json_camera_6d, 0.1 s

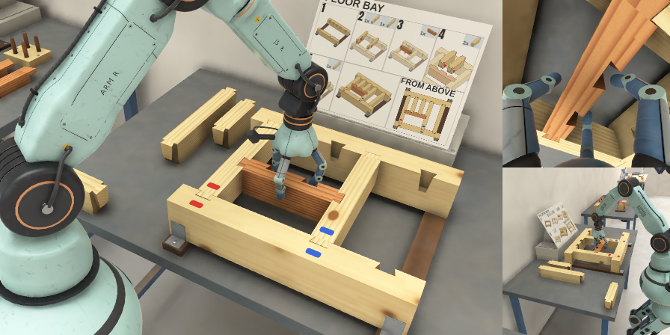R 88 30 1112, -4 81 59, 48 -50 72, 82, tips 0 -50 147, 41 26 146, -40 26 146. Base. Camera 823, 3 -78 -62
{"arm": {"position": [0.088, 0.030, 1.112], "rotation": [-0.875, -0.317, 0.366, 0.482, -0.501, 0.718], "gripper": 0.082, "thumb": [0.000, -0.050, 0.147], "index": [0.041, 0.026, 0.146], "middle": [-0.040, 0.026, 0.146]}, "base": [0.000, 0.000, 0.000]}

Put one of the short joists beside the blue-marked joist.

{"arm": {"position": [0.088, 0.021, 1.104], "rotation": [-0.875, -0.317, 0.366, 0.482, -0.502, 0.718], "gripper": 0.082, "thumb": [0.000, -0.048, 0.147], "index": [0.042, 0.025, 0.147], "middle": [-0.042, 0.025, 0.147]}, "base": [0.000, 0.000, 0.000]}
